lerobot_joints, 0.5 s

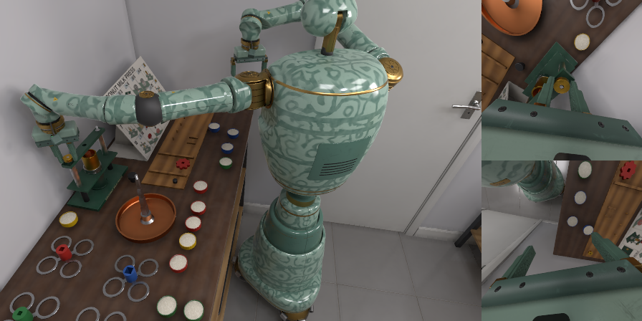R joints 124 -16 -95 81 -91 99 -116, 313 161 314, 0 -1 -100, 0 100 -1, 110. L joints 84 108 -82 42 131 -110 -27, 84 821 221, 3 -1 -100, -5 100 -1, 29. Torso joints 378. Base. Camera -765 526 892, 71 -23 -67, -28 -96 4
{"right_j1.pos": 124.0, "right_j2.pos": -16.2, "right_j3.pos": -94.8, "right_j4.pos": 81.2, "right_j5.pos": -90.7, "right_j6.pos": 99.4, "right_j7.pos": -116.3, "right_grip.pos": 100, "left_j1.pos": 84.3, "left_j2.pos": 107.7, "left_j3.pos": -82.3, "left_j4.pos": 41.8, "left_j5.pos": 131.4, "left_j6.pos": -110.2, "left_j7.pos": -27.3, "left_grip.pos": 27, "t1.pos": 378.0, "forward.pos": 0.0, "left.pos": 0.0, "turn_left.pos": 0.0}

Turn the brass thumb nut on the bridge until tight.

{"right_j1.pos": 124.1, "right_j2.pos": -16.1, "right_j3.pos": -94.8, "right_j4.pos": 81.3, "right_j5.pos": -90.7, "right_j6.pos": 99.5, "right_j7.pos": -116.4, "right_grip.pos": 100, "left_j1.pos": 95.6, "left_j2.pos": 105.5, "left_j3.pos": -83.0, "left_j4.pos": 39.1, "left_j5.pos": 124.8, "left_j6.pos": -118.1, "left_j7.pos": -84.4, "left_grip.pos": 15, "t1.pos": 377.3, "forward.pos": 0.1, "left.pos": -0.2, "turn_left.pos": 0.0}
